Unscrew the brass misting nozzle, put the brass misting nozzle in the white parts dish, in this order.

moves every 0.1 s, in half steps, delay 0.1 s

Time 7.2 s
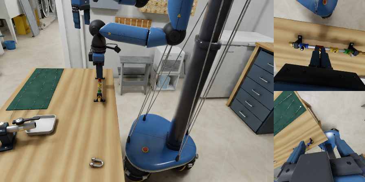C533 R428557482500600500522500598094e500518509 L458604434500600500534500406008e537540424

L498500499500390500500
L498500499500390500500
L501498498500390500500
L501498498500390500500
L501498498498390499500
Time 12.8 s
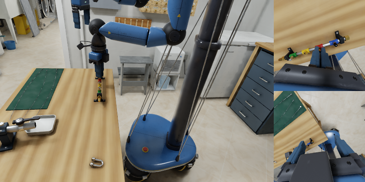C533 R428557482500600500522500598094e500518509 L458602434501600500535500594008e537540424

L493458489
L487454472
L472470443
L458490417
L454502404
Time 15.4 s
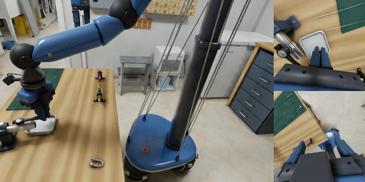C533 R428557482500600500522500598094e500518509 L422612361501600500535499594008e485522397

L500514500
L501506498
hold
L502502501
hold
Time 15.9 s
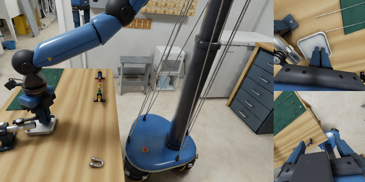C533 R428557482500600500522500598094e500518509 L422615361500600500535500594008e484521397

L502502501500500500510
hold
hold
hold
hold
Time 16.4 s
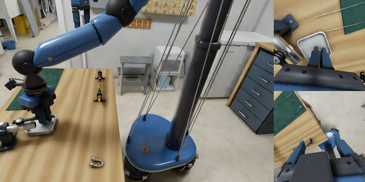C533 R428557482500600500522500598094e500518509 L422615361501600500535500594018e484521397

hold
L500494500
L500474500
L500450500
L505424504
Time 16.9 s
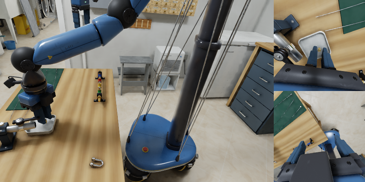C533 R427557482500600500522500598094e500518509 L422610361500600500535500594018e487523399

L514408509500500500522
L523404513
L525416513
L516450510
L505484504
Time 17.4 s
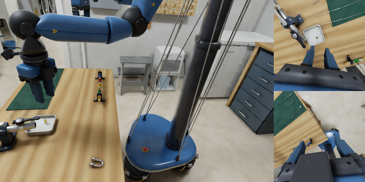C533 R428557482500600500522500598094e500518509 L427588364500600500535500594040e496530404

hold
hold
hold
hold
hold
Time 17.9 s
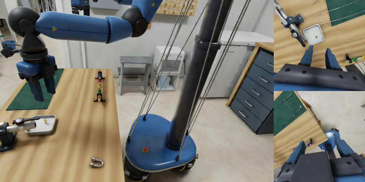C533 R427557482500600500522500598094e500518509 L427588364500600500535500594040e496530404

hold
hold
hold
hold
hold
hold
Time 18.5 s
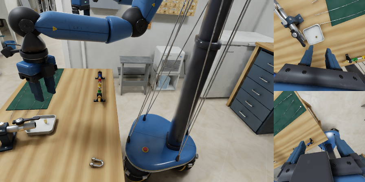C533 R427557482500600500522500598094e500518509 L427588364500600500535500594040e496530404

hold
hold
hold
hold
hold
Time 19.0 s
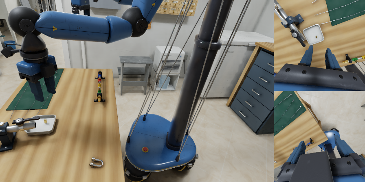C533 R428557482500600500522500598094e500518509 L427588364500600500535500594040e496530404

hold
hold
hold
hold
hold
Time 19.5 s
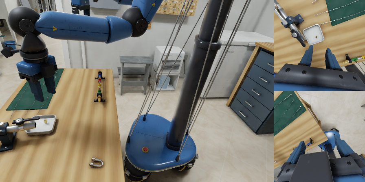C533 R427557482500600500522500598094e500518509 L427588364500600500535500594040e496530404

done
